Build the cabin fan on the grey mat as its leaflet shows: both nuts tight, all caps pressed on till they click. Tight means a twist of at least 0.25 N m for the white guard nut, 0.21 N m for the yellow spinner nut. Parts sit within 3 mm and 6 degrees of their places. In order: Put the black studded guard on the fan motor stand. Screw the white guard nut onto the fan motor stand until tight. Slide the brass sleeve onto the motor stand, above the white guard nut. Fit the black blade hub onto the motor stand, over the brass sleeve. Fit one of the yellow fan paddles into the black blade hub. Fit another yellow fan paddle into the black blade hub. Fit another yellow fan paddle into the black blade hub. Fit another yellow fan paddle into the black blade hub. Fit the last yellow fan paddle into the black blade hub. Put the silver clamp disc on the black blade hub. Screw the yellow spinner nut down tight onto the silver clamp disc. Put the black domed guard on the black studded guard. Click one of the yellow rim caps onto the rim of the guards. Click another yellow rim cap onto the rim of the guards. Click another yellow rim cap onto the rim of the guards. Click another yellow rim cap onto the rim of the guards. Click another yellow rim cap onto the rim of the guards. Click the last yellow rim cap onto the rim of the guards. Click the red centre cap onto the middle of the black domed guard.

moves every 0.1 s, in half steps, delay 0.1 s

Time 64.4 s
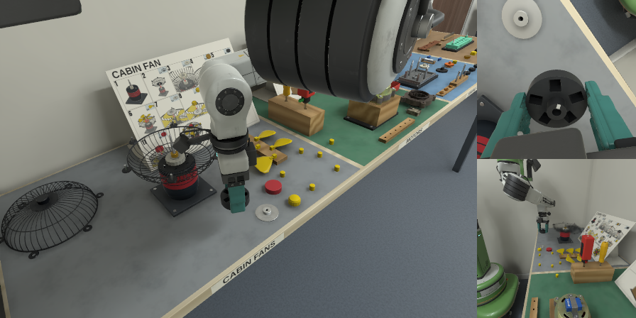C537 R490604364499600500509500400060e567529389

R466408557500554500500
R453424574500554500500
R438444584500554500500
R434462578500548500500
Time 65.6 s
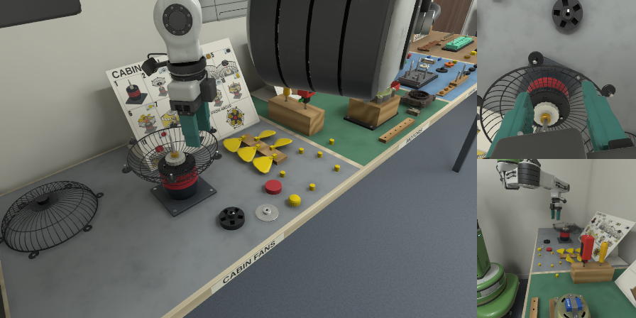C537 R472583380500600500489500401062e553519398

R455514442500394500500
R457522442500392500500
R461528442500392500500e430514519
R467534445500392500500e432522514
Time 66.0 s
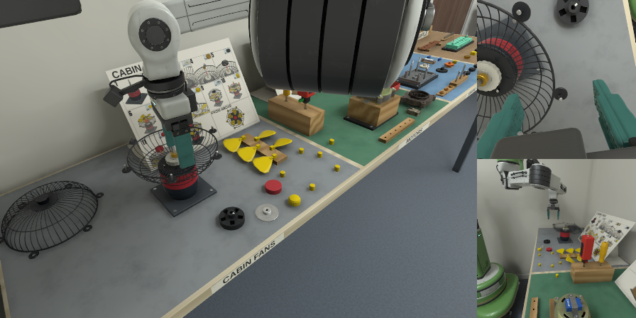C537 R464588368500600500562500422074e538520403

R479544448500392500500e441522508
R492552457500392500500
R516554475500392500500
R539552494500392500500
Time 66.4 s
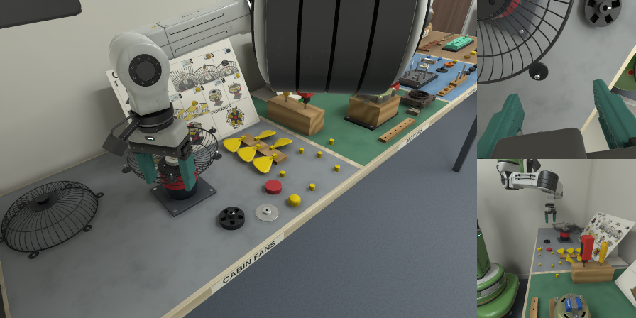C537 R462598359500600501599500489074e529523404

R553548509498392500500
R558544520498398500500
R566544526500424500500
R571550531500452500500
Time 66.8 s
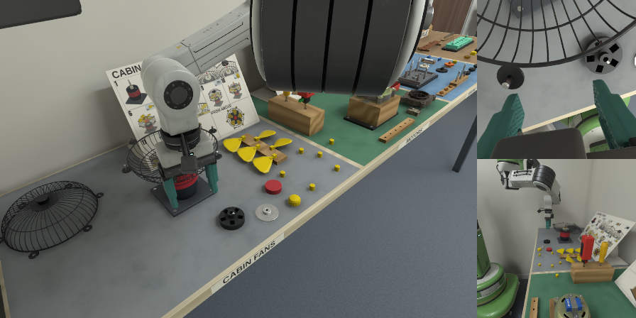C537 R474608363500600500584500555074e539518403

R571560535500478500500e575506477
R565566534e569522474
R542556522
R519540510
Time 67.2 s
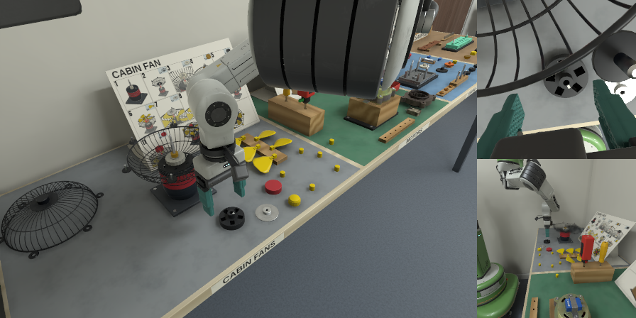C537 R487621369500600500578500563074e552521398

R506520505
hold
R500500500
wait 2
R500508500
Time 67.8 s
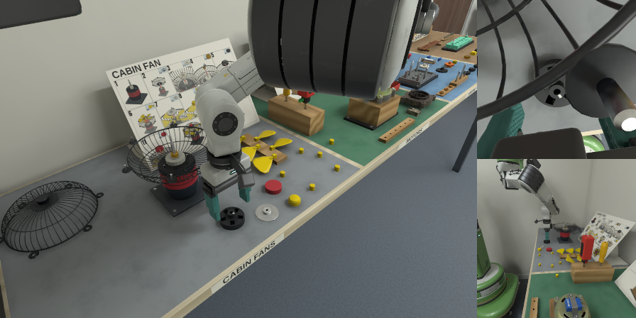C537 R487624369500600500578500563074e553523398

R500520498
R500532498
R500536498
R500532500
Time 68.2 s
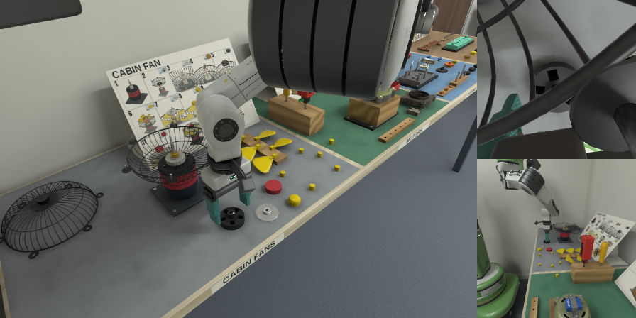C537 R487629369500600500578500563074e552527398

R502524498500498500476
R502512498
R500504500500500500500
hold
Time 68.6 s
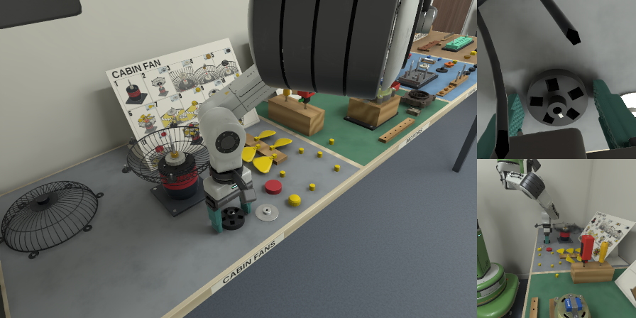C537 R488633369500600500577500563074e551529398

hold
R500500500
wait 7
R502500500
hold
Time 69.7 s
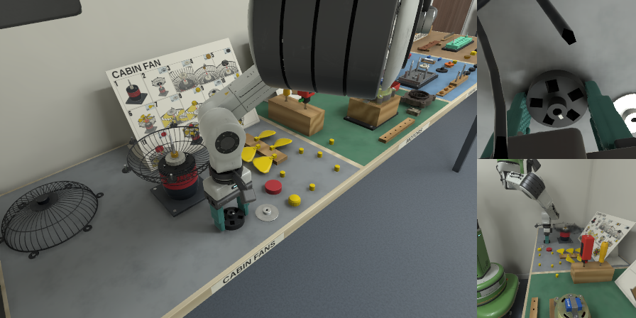C537 R488633369500600500578500563059e551529398

hold
hold
R500484500e508492499
R500464500e506480499
R500432500500504500500e512452501
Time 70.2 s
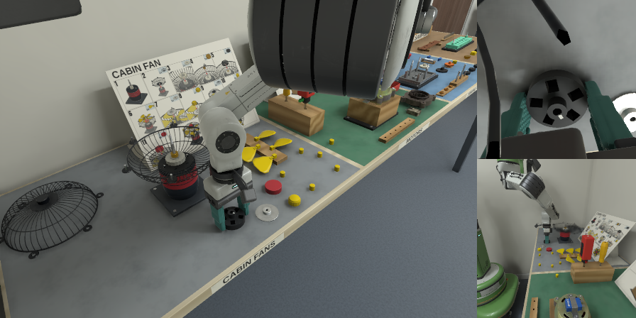C537 R488631369500600500578500563059e552527398

R498404502500510500500e516432500
R496382504500514500500e516416498
R493374505500516500500
R485372513498516500500
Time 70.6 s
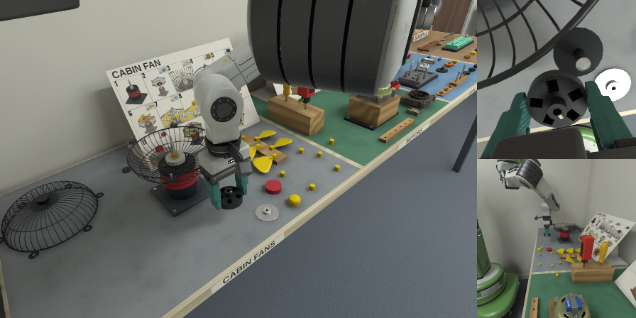C537 R487610370500600500582500557059e555511397

R476376520498516500500
R459396534500516500500e486436495
R441420547500516500500
R420454565500516500500
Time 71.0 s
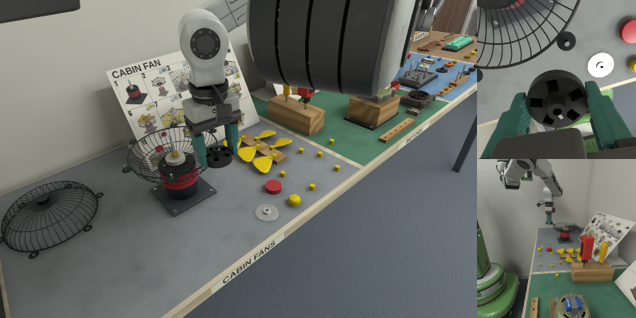C537 R481587375500600500588500547059e553496396

R406482577500516500500
R404502579500516500500
R413510570500516500500
R437514550502512502500
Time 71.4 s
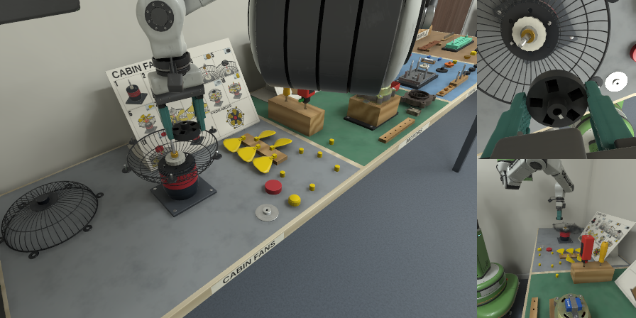C537 R462583390501600499593500537059e537499402

R465516531502506502500
R487512513
R493506505500502500500
hold
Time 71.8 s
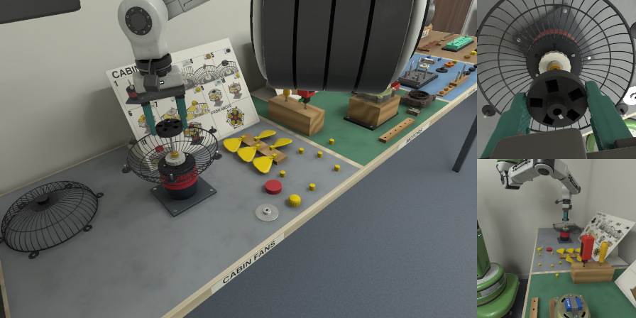C537 R455586396500600500594500533059e533502403

hold
hold
R502512500
R500524500
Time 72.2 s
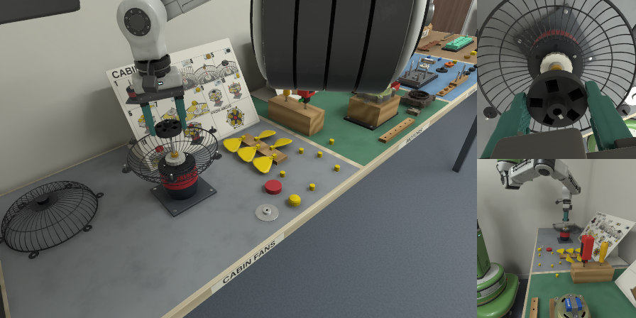C537 R455586396500600500595500532059e533502403

R500536500
R500540498
R502542500
R500540500
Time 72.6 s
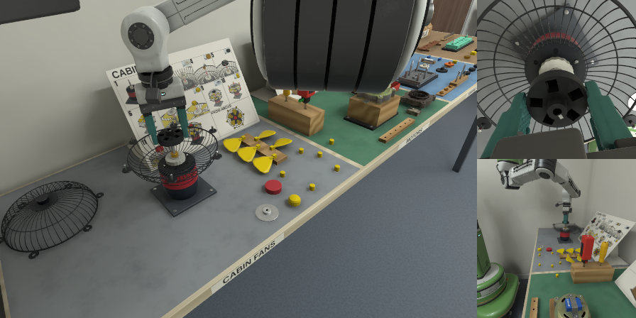C537 R455594396500600500595500532059e532507404

R500536500
R500528500
R500514498
hold
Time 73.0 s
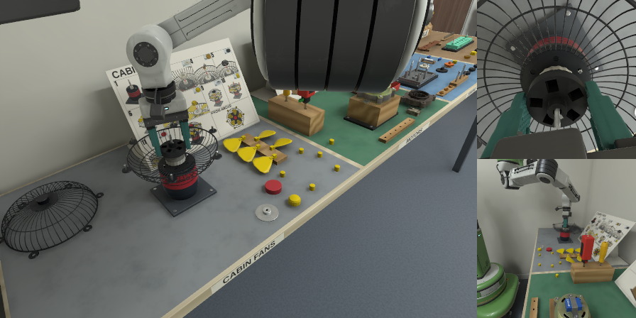C537 R455601396500600500595500532059e531511404

hold
R502502500500498500510
hold
hold
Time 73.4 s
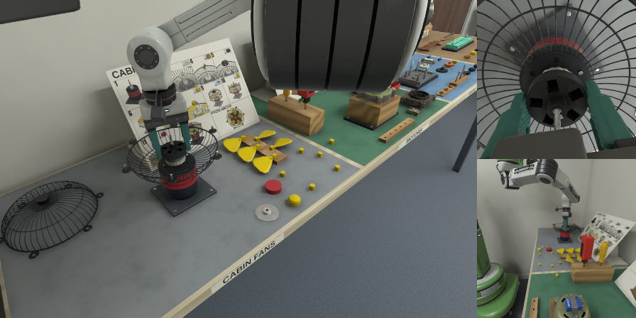C537 R455601396500600500594500533059e531511404

hold
hold
hold
R498490500
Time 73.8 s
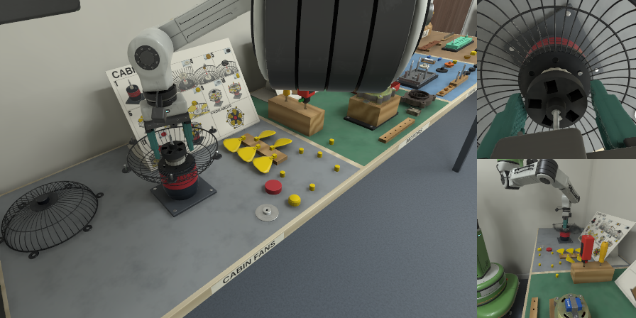C537 R455602396500600500594500533069e531511404

R498476500
R502454502498506500460
R505436507496516498460
R512436525492530497460
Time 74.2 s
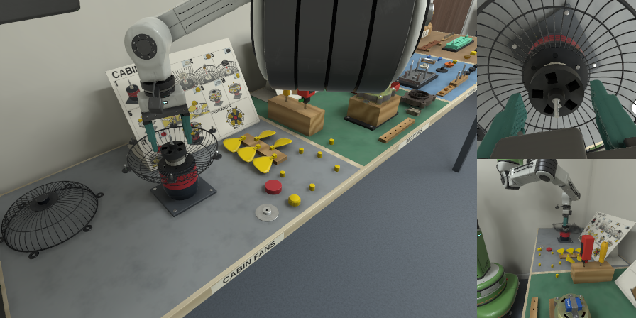C537 R455593397500600499596500528069e532506404

R523456552488546499500
R539482580482558500460
R549506595480566500465
R557522602480572502500
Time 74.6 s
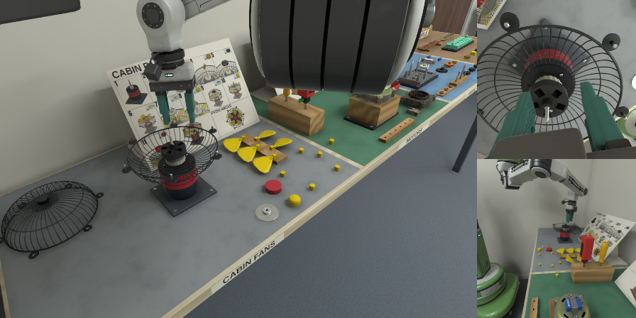C537 R462588412498599487599500489041e541507402

R561530600479574506500
R565534597481574510500
R570536593483574510500
R574538589487564511500
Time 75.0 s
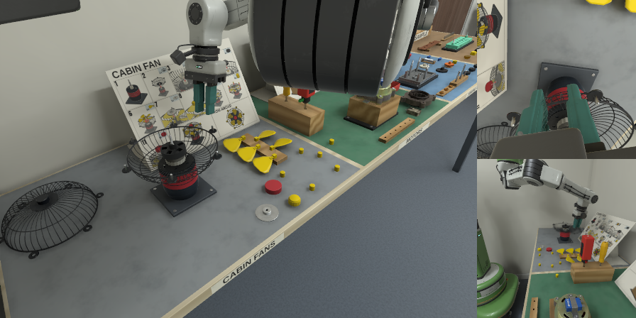C537 R475595432483596477579500439024e551518399

R578542586491546509500
R579552578497528506500
R576564565500512502500
R558574546
